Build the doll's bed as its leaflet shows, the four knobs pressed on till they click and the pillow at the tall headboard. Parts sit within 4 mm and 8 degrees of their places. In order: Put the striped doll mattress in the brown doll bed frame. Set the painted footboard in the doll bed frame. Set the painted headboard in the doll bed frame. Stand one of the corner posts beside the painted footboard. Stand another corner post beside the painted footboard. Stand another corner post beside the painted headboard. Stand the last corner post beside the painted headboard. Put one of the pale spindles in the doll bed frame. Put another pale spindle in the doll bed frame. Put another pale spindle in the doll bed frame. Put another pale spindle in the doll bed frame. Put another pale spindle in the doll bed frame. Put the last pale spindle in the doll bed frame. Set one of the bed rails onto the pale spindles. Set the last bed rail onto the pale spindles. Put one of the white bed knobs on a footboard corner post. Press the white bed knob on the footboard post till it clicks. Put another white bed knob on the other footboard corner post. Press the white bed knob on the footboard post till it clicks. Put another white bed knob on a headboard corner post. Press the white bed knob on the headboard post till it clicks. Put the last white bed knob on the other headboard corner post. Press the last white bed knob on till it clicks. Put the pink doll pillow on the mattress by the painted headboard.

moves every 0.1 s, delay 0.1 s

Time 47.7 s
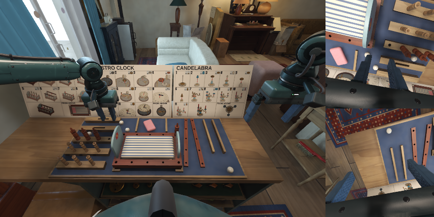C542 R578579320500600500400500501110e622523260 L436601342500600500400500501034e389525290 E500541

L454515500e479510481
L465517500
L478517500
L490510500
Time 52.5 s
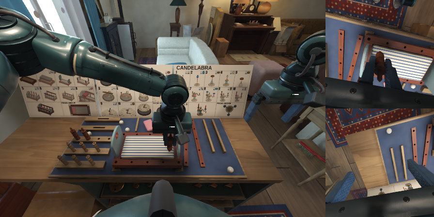C542 R578579320500600500400500501110e622523260 L504602312499600500400499501019e432517306 E500541

L520532493
L507526498
L501515500
hold
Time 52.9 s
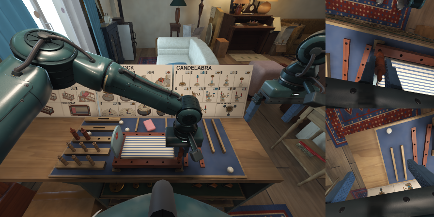C542 R578579320500600500400500501110e622523260 L511614309499600499400499501019e444525308 E500541

hold
hold
L499500500
L499502500
L500504500
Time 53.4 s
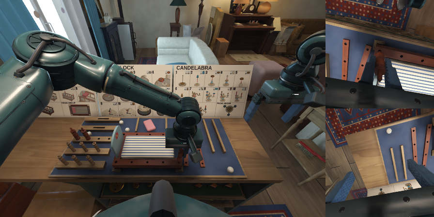C542 R578579320500600500400500501110e622523260 L511614309499600500400499501019e444526308 E500541

L500505500
L500505500
L500505500
L500506500
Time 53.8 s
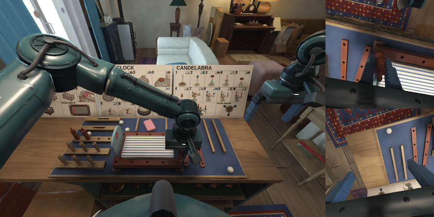C542 R578579320500600500400500501110e622523260 L511617309499600500400499501019e444528309 E500541

L500506500
L500506500
L500505500
L500506500
